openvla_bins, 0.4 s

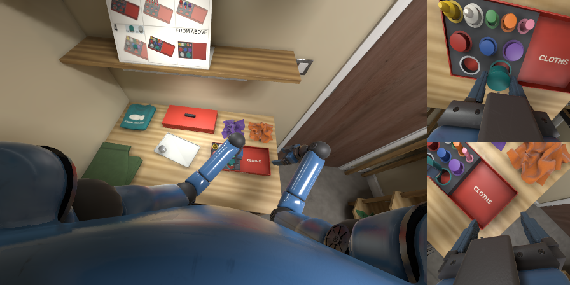R 368 79 798, -31 21 93, 68 -63 37, 94. L 104 105 837, 0 50 86, 99 12 -7, 49. Base. Camera 856, 0 -51 -86

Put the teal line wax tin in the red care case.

128 128 128 128 128 128 255 132 137 140 128 128 128 121 128 128 128
